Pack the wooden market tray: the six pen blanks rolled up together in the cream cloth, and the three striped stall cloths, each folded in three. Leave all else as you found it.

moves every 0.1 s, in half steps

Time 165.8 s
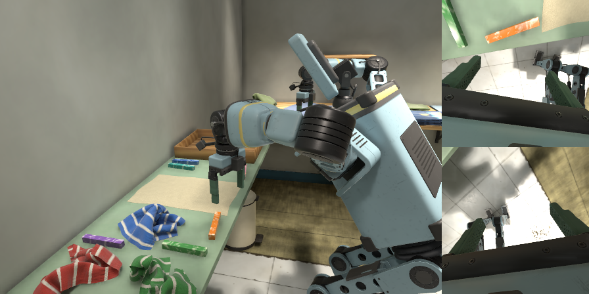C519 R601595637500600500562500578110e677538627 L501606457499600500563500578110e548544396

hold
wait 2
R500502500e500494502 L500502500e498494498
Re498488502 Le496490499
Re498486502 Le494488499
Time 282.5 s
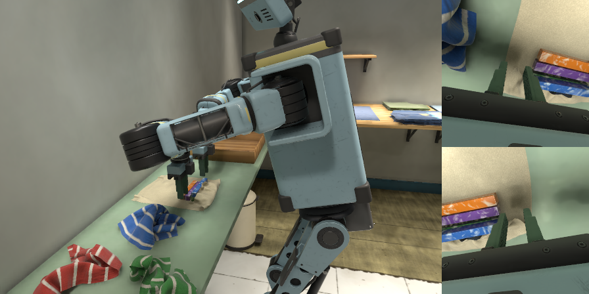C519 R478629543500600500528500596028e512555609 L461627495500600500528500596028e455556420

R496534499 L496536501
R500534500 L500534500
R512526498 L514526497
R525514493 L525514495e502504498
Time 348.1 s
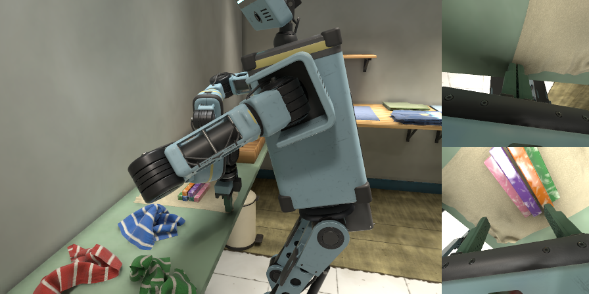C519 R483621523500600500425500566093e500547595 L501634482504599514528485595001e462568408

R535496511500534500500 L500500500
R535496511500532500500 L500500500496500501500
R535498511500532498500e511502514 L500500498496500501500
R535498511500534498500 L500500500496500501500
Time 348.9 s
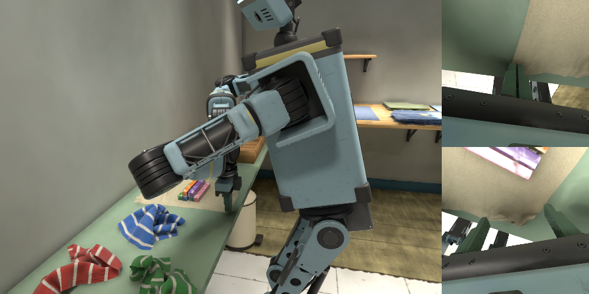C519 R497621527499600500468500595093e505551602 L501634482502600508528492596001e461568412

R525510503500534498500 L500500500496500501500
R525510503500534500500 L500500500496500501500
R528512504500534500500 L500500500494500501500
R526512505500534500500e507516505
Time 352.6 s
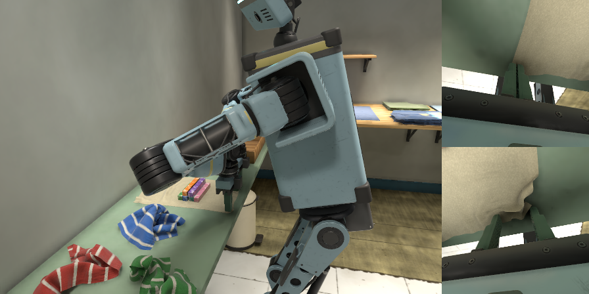C519 R511637528500600500528500596049e513567604 L501634482500600501528499596001e460569417

R500504500
R500502500500500500496
hold
R500502502500500500496
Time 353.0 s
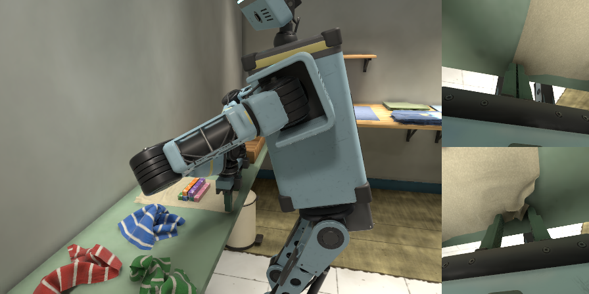C519 R511637528500600500528500596041e513567604 L501634482500600501528499596001e460569417

hold
R500502500500500500496
hold
R500502500500500500490
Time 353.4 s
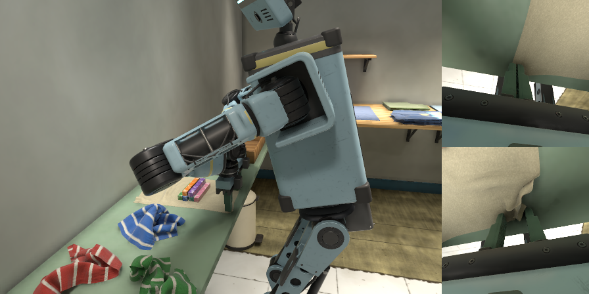C519 R511637528500600500528500596033e513567604 L501634482500600501528499596001e460569417

R500502502502500500490
R500502502502500500490
R500504502500500500490
R500504502500500500493
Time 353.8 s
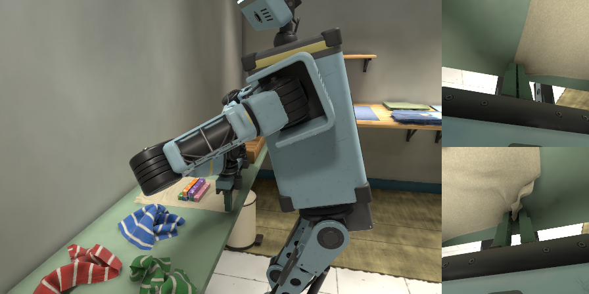C519 R511637528500600499528501596014e513568604 L501634482500600501528499596001e460569417

R500504502502500500493
hold
R501506504502500500495
hold
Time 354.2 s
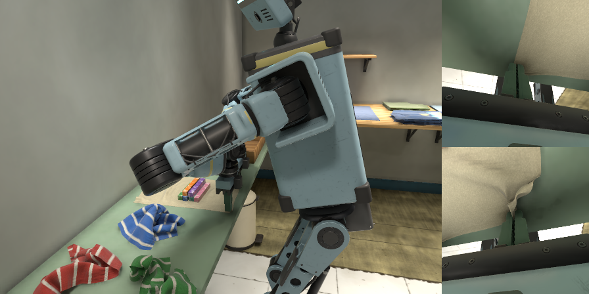C519 R511637528500600499528501596002e513568604 L501634482500600501528499596001e460569417

R501504504
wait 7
R501506504
hold
hold
R501504504
hold
hold
R500492508501502496500 L492490500497500497500
R497480513501502494500 L484480503497500495500
R491466516500500490500 L475472505496500491500
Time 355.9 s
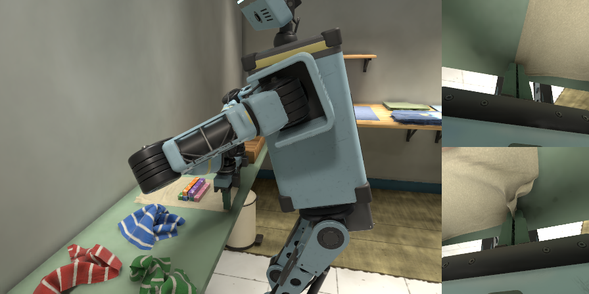C519 R510635529502600499528501596002e513566605 L499632483502600501528499596001e459567417

R487458517499500486500 L468466505493500487500
R482456520499500484500 L464462506493500485500
R476458521498500482500 L464462506492500483500
R472462522500500480500 L462464506492500483500e489464498
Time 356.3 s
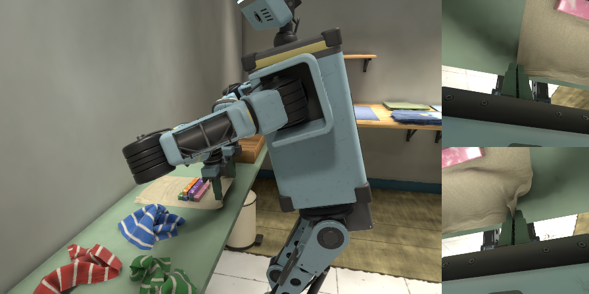C519 R506625531513599495528501596002e513559609 L492624485513599498528498596001e457561415

R470466521499500478500 L460466506492502481500
R465468520497500478500 L458470505490502480500
R465472520497498478500 L458472505490500480500
R471478518499498484500 L465478501492500483500
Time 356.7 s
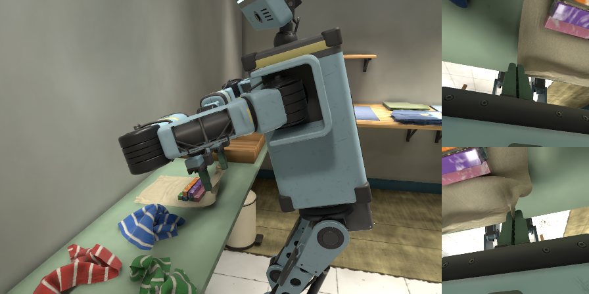C519 R499618534528596491528501596002e512555609 L484617488528596494527498596001e455555416

R481484514501500487500 L475484499494502489500
R492492510
R498498509503498497500 L494498493
hold
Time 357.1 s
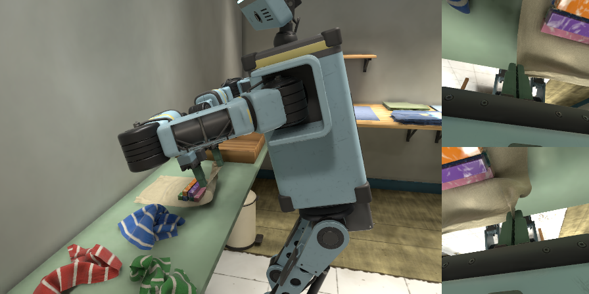C519 R496616535533594490528501596002e512554609 L481614489533594493528498596001e455555417

hold
R494500509503500495500 L491500498495502497500
R484498512500500490500e493492495 L483500506494502491500
R474498514499500486500 L474500512493502487500
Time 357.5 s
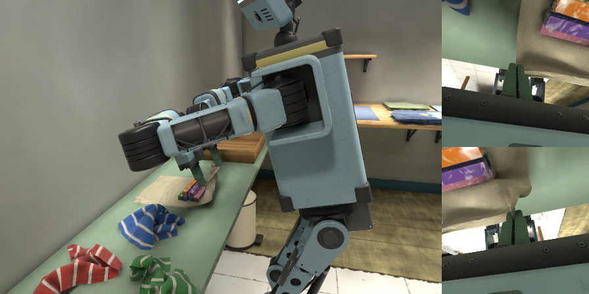C519 R494616536536593489528501596002e511553608 L479614490536593492528498596001e455555418

R466498513498498482500 L469498517493502485500
R464502512498498482500 L467500517493500485500
R464506512497500484500 L466506513493500485500
R464510512497500484500 L466510511494500483500
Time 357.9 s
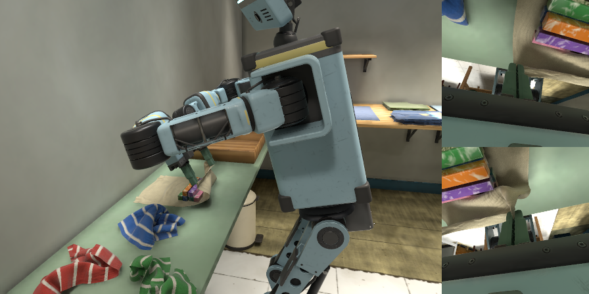C519 R486616538547587487528500596002e508555604 L472615494547588488528499596001e454556425

R464512512497500484500 L464512512494502483500
R467516509497500484500 L466516511495502485500
R469520509497500486500 L467520509495500487500
R469524509498500488500 L469524509496500489500
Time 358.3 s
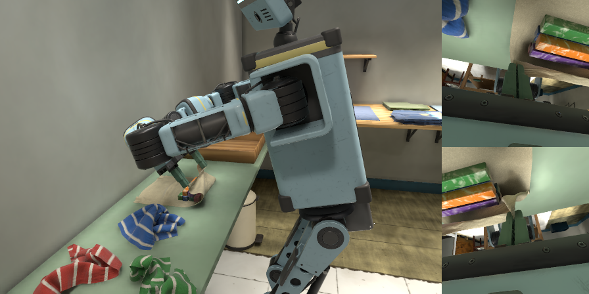C519 R479620540557580484528499596002e504558598 L465618496557581484528499596001e455559432

R471526508498500488500 L471526508496500491500
R475530507496498491500 L475530507496500491500
R477530507496498493500 L477530507498500492500
R482524504499500494500 L481524506499500494500
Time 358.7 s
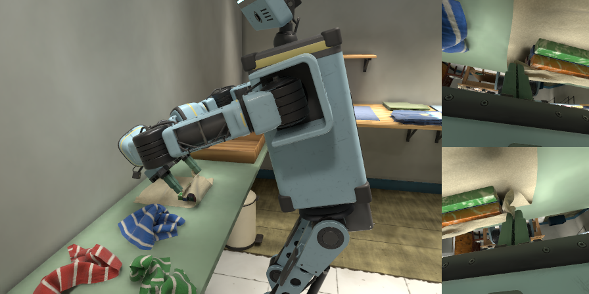C519 R473626542564575482528500596002e501562590 L459624498563575482528499596001e456563440

R488518502 L486518503
R495510503
hold
R500500500
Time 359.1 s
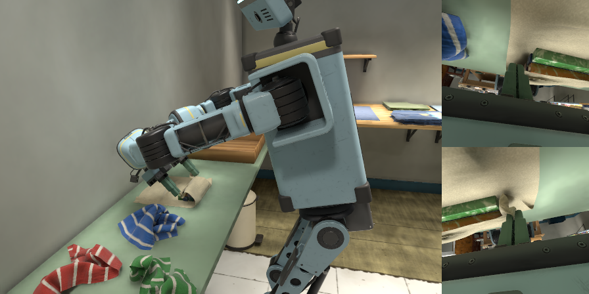C519 R471628543564574482528499596002e500563588 L457626498564575482528499596001e457564443

hold
hold
hold
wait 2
R496502501 L498504500
